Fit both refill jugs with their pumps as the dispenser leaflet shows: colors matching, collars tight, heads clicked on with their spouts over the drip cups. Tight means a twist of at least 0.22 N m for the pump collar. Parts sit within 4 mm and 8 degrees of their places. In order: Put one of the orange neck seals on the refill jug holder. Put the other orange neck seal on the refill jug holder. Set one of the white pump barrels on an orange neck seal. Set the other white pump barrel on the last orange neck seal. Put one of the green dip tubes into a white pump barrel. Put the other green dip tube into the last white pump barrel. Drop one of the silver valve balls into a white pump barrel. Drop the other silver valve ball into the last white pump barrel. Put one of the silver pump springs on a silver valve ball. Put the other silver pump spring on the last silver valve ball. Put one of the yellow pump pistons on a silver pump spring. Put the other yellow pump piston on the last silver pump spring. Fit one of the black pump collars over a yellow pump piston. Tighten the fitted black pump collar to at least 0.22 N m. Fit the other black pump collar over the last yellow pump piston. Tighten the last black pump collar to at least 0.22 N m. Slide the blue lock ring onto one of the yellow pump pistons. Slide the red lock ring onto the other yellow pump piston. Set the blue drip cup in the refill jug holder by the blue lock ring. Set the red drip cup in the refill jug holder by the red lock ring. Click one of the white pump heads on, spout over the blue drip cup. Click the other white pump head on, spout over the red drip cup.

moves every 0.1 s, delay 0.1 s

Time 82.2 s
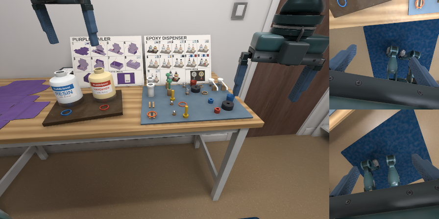C535 R558544327500600500598500478110e603501268 L443520352500600500597500478110e410488288 E513535

hold
R500498500 L500497500
R500491500e500491500 L500491500e500491500
R500483500e500482500 L500483500e499482500
R500476500e500477500 L500477500e500477500
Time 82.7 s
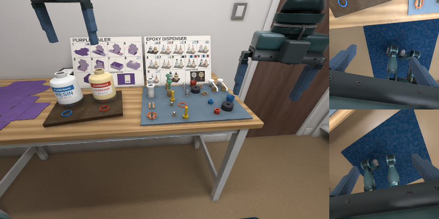C535 R558544327500600500598500478110e603501268 L443520352500600500597500478110e410488288 E513535

R500474500e499477500 L500474500e502477500
R500475500e499478500 L500475500e502478500
R500479500e500479500 L500478500e501479500
R500480500e500480500 L500480500e500480500
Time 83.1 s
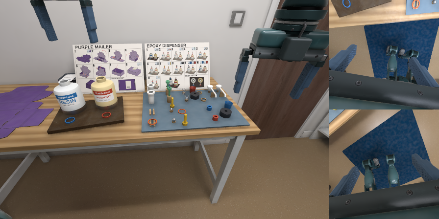C535 R558542327500600500598500478110e602501268 L443519352500600500597500478110e411489288 E513535

R500482500e501481500 L500483500e499481500
R500489500e502484500 L500489500e497484500
hold
R500500500
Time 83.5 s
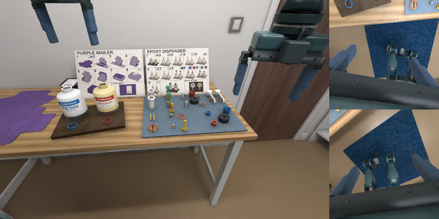C535 R558544327500600500598500478110e603501268 L443520352500600500597500478110e410489288 E513535

hold
hold
hold
L488500498500498500500
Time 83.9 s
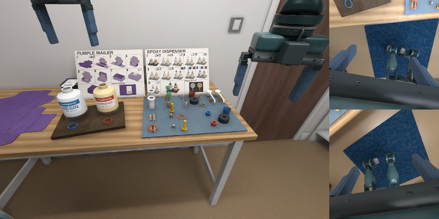C535 R558544327500600500598500478110e603501268 L443520352500600500597500478110e410488288 E513535

L475500497500496500500
L465500495500494500500
L460500493500493500500
L460500491500493500500
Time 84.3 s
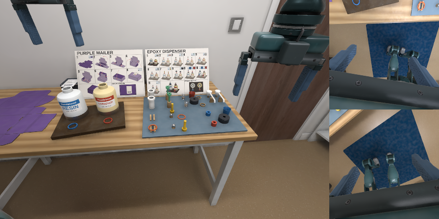C535 R558544327500600500598500478110e603501268 L431520351500600500599500484110e405490285 E513535

L463500490500494500500
L470500491500495500500
L477500493499496500500
L487500497
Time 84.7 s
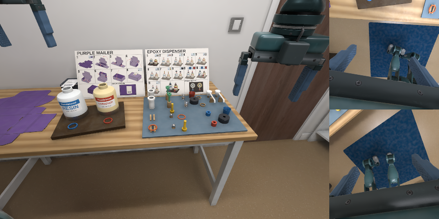C535 R558544327500600500598500478110e603501268 L415520346501600500600499493110e395494279 E513535

hold
L500500500500500501500
hold
hold
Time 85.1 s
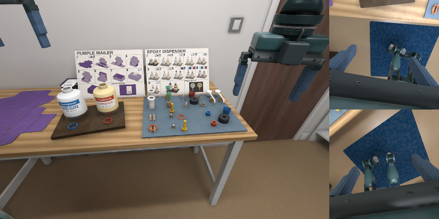C535 R558544327500600500598500478110e603501268 L414520346500600500600500494110e395494279 E513535

hold
B503502502
B507506505
B512511508
B517516512
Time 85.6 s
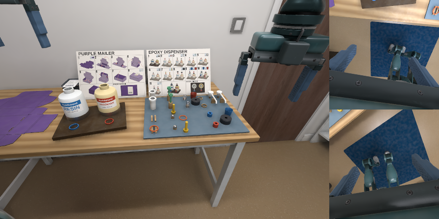C535 R558544327500600500598500478110e603501268 L414520346500600500600500494110e395494279 E513535

B522520515
B526523518
B529527520
B533530523
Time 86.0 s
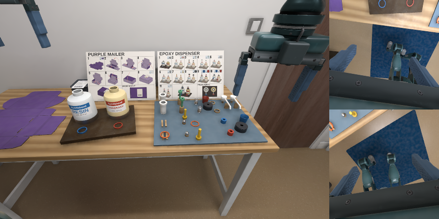C535 R558544327500600500598500478110e603501268 L414520346500600500600500494110e395494279 E513535

B536533525
B538535527
B539536528
B541537528
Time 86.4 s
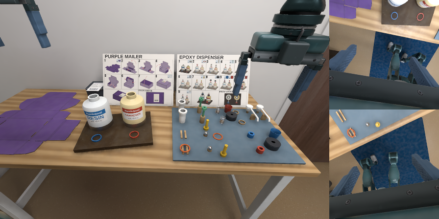C535 R558544327500600500598500478110e603501268 L414520346500600500600500494110e395494279 E513535

B542539529
B542539529
B541538529
B540537528
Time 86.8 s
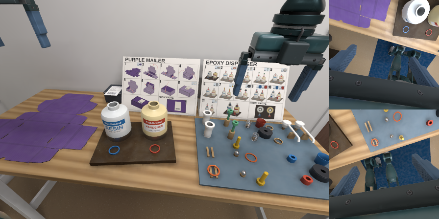C535 R558544326500600500598500478110e605501264 L414521346500600500600500494110e397494277 E513535

B538535527
B536533525
B534531524
B530528521
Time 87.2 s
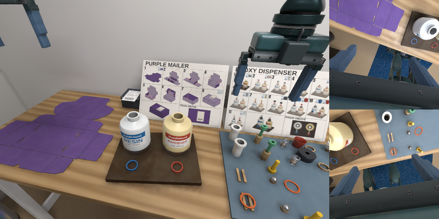C535 R558544327500600500598500478110e603501268 L414520346500600500600500494110e395494279 E513535

B526524519
B523520516
B519516513
B514512509
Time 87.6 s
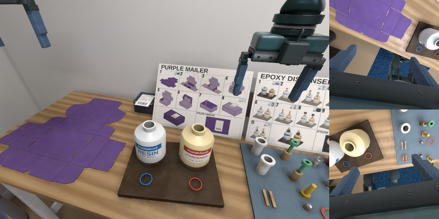C535 R558544327500600500598500478110e604501266 L414520346500600500600500494110e396494278 E513535

B508508506
hold
hold
hold
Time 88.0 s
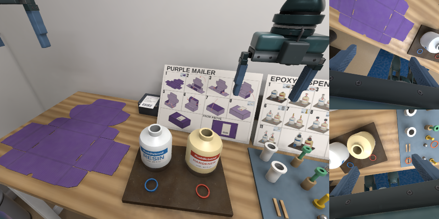C535 R558544327500600500598500478110e603501268 L414521346500600500600500494110e395494279 E513535

hold
hold
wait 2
E499500
E484501
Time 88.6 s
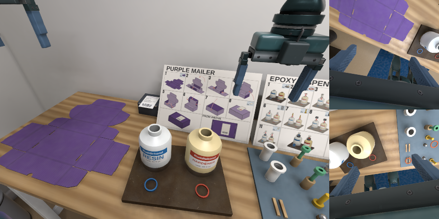C535 R558544327500600500598500478110e603501268 L414520346500600500600500494110e395494279 E513535

E455502
E423504
E402505
E400505
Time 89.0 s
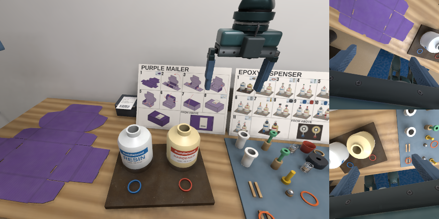C536 R536544336500600500600500498110e592501288 L392520326500600500599500515110e387494256 E501535

E419504
E450503
hold
hold
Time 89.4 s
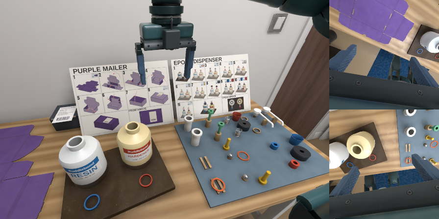C537 R499543342500600500595500531110e568500315 L366520286500600500589500546110e384493218 E482536

hold
hold
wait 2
R507510495500500500493
R515522489500500500483
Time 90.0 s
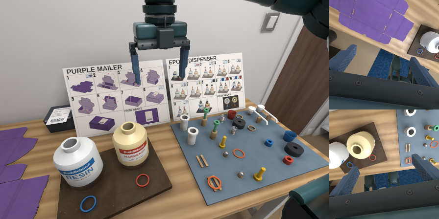C537 R498544342500600500595500532110e568501316 L365520284500600500588500547110e384493216 E481536

R522531485500501500500
R525536482500501500484
R527539480e532515495
R528540479500501500487e532515493
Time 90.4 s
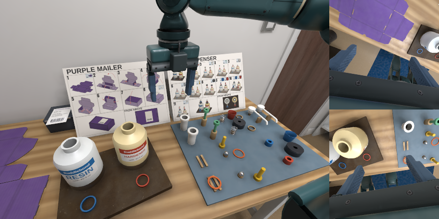C537 R506556336500600501595500532084e578505316 L365520284500600500588500547110e384493216 E481536

R528541479e531518493
R528541480499501500486e530520493
R529541480
R528541479500500500495
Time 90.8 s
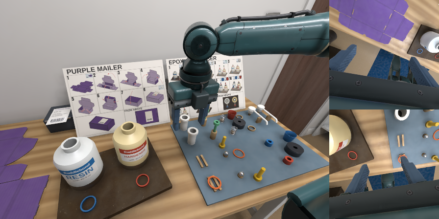C537 R520576326500600500595500530060e595516312 L365520284500600500588500547110e384493216 E481536

R528541479500501500500
R528540480
R526538481
R524534482
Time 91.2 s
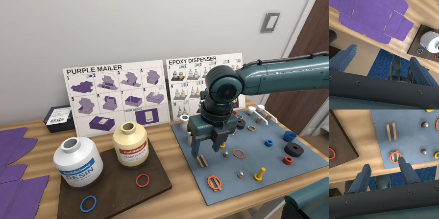C537 R531592318499600500596500530057e604524308 L365520284500600500588500547110e384493216 E481536

R519527486
R514521490
R508511494
R503503498
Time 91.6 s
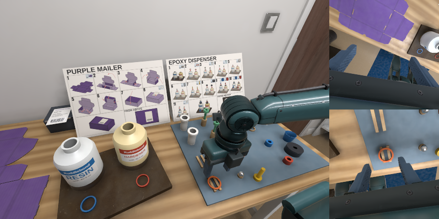C537 R539604312500600500596500530057e612533302 L365520284500600500588500547110e384493216 E481536

R500500500
hold
R500501500
R500509501
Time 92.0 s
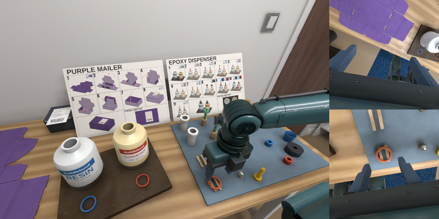C537 R540605311500600500596500530057e612533301 L365520284500600500588500547110e384493216 E481536

R499517501500501499500
R499521501e496510507
R500521501
R500518501
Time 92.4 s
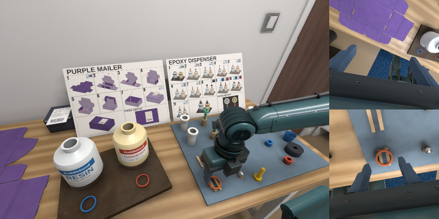C537 R540611311501600500596499529057e611535303 L365520284500600500588500547110e384493216 E481536

R500513500
R500508500
R500505500
hold
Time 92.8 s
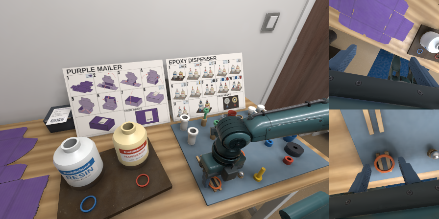C537 R540618311501600500596499529057e610538305 L365520284500600500588500547110e384493216 E481536

hold
R500500500500500500464
hold
hold
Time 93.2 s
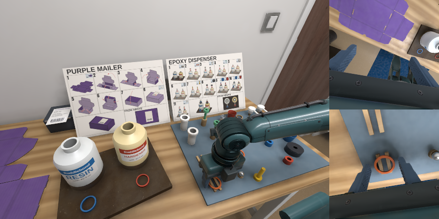C537 R540618311501600500596499529056e610538305 L365520284500600500588500547110e384493216 E481536

hold
hold
hold
hold
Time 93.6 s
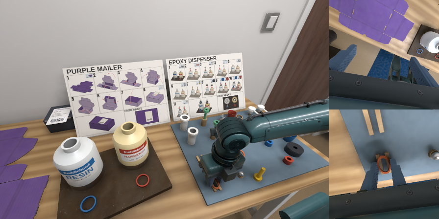C537 R540618311501600500596499529022e610538305 L365520284500600500588500547110e384493216 E481536

hold
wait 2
R497489506
R492479511500499500500
R480474507500498500500
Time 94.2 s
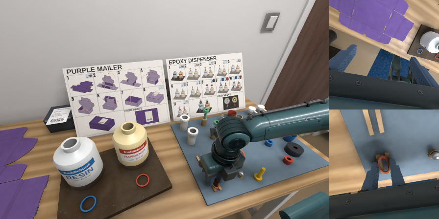C537 R539615313501600500596499529023e609536305 L365520284500600500588500547110e384493216 E481536

R468474499500497500500
R462473496500497500500e466478526
R459472496500497500500
R457472498500496500500
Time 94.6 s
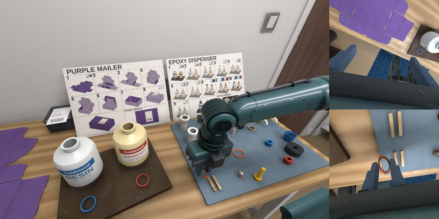C537 R525603313501600500594499533023e595528316 L365520284500600500588500547110e384493216 E481536

R457474499500496501500
R457475501500496501500
R456474502500496500500
R455474502499497500500e457482509
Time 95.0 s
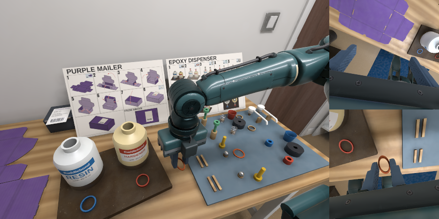C537 R508593313500600501593500538023e581522322 L365520284500600500588500547110e384493216 E481536

R456475502499497501500e458483505
R456477502500496501500
R455478502500496500500
R454480502500496500500
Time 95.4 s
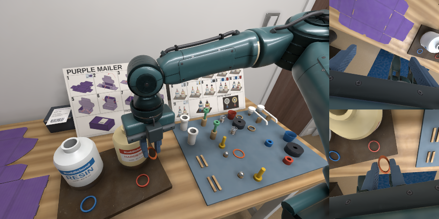C537 R489582314500600500590500543023e562515325 L365520284500600500588500547110e384493216 E481536

R452482503500496501500
R452485503500497501500
R451488502501497501500e454496491
R450491502501496501500e453498488
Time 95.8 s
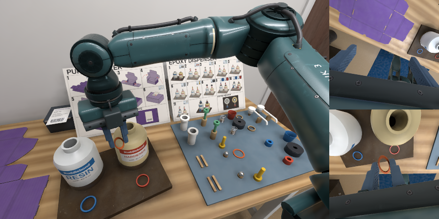C537 R465573315500600499588500548023e537513322 L365520284500600500588500547110e384493216 E481536

R451494503500496500500e453503486
R455497503500497500500e456505485
R459499502
R467500502
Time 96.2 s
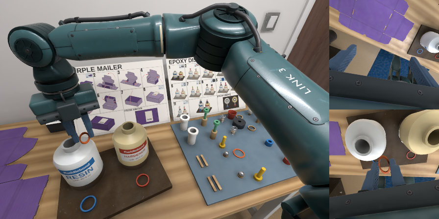C537 R447571316501600499585500552023e521514317 L365520284500600500588500547110e384493216 E481536

R475500502
R487500502
hold
R500501501500500501500
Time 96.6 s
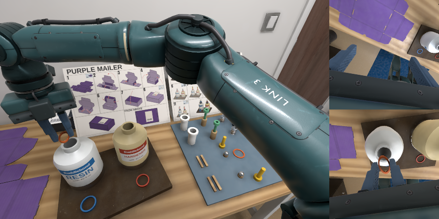C537 R436571317501600500585500552023e510517312 L365520284500600500588500547110e384493216 E481536

hold
hold
R500501502
R500502504
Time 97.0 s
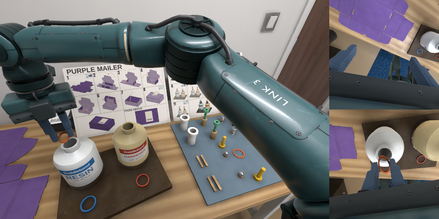C537 R436571317500600500585500552023e511517313 L365520284500600500588500547110e384493216 E481536

R499503505
R499503505
R499503504
R500504502
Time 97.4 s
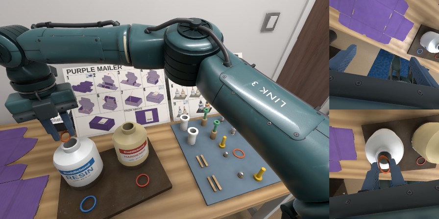C537 R435572319500600500585500552023e510518313 L365520284500600500588500547110e384493216 E481536

R500505500
R500505500
R500506500
R500506500
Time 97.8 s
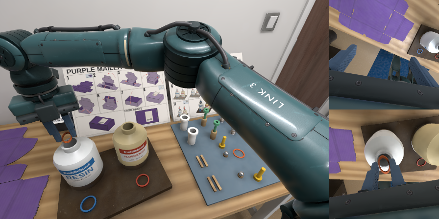C537 R435574319500600500585500552023e510519313 L365520284500600500588500547110e384493216 E481536

R500505500
R500505500
R500505500
R500505500
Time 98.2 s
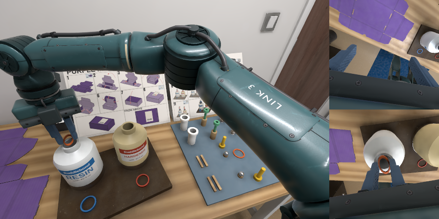C537 R435577319500600500585500552023e510520314 L365520284500600500588500547110e384493216 E481536

R500504500
R500503500
R500502500
hold
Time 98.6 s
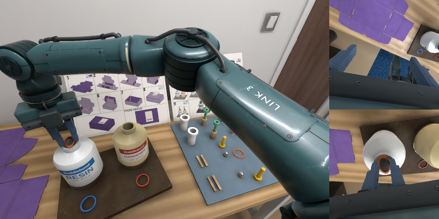C537 R435578319500600500585500552023e510521314 L365520284500600500588500547110e384493216 E481536

hold
R500500500500500500530
hold
hold
hold
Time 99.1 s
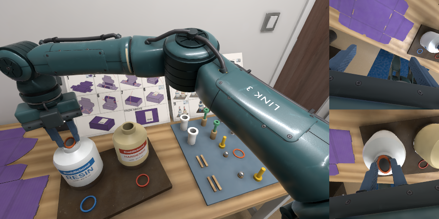C537 R435578319500600500585500552032e510521314 L365520284500600500588500547110e384493216 E481536

hold
hold
R500499500
R503490500
